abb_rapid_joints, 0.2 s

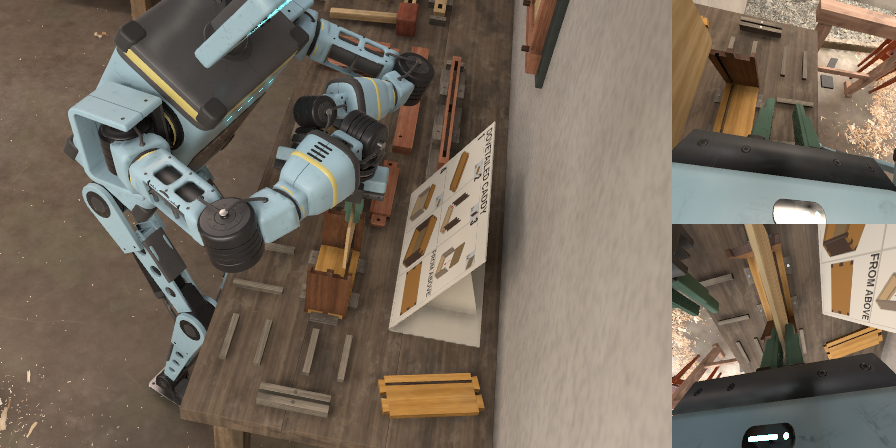R joints 125 25 -82 104 98 -99 -30, 462 -72 237, 0 1 -100, 94 34 0, 5. L joints 100 26 -84 140 46 -63 42, 324 -69 174, 22 -72 -66, -96 -27 -2, 26. Torso joints 383. Base. Camera 922 -1119 1391, -30 63 -72, 87 49 7
T_ROB_R: MoveAbsJ [125.2,25.2,-82.0,104.0,98.5,-98.6,-29.8], vmax, fine, tool0;
T_ROB_R: g_MoveTo 5.2;
T_ROB_L: MoveAbsJ [99.8,26.3,-83.6,140.4,45.7,-63.4,41.6], vmax, fine, tool0;
T_ROB_L: g_MoveTo 26.1;
Set_torso [383.0];
Set_base [0.0,0.0,0.0];

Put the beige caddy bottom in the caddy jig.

T_ROB_R: MoveAbsJ [124.5,25.4,-82.3,104.4,97.7,-98.1,-29.8], vmax, fine, tool0;
T_ROB_R: g_MoveTo 0.4;
Set_base [-0.1,0.0,0.0];
